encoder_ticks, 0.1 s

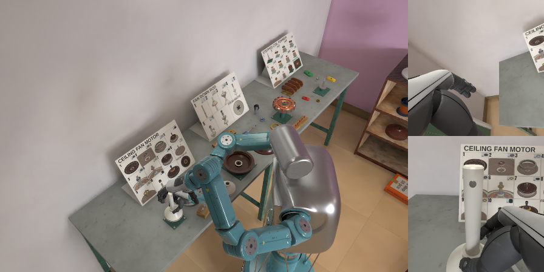R joints 96 0 -109 79 -140 80 -20, 616 40 106, 50 38 -78, 60 -80 0, 17, tips 16 24 124, 16 68 125, 6 45 63. L joints 131 36 -60 70 77 -115 31, 496 276 544, 0 0 -100, -100 0 0, 96, tips 15 12 123, 21 -106 124, 4 -106 125. Torso joints 305. Base. Camera 292 901 1488, 12 -70 -70, -99 -13 -4
3139,2045,810,2944,450,2957,1816,17,16,24,124,16,68,125,6,45,63,3536,2456,1369,2850,2923,735,2400,96,15,12,123,21,-106,124,4,-106,125,305,0,0,2048

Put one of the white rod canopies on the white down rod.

3138,2044,810,2943,450,2956,1816,16,16,24,124,16,68,125,6,45,63,3536,2456,1369,2849,2923,736,2400,96,15,12,123,21,-106,124,4,-106,125,305,0,0,2048
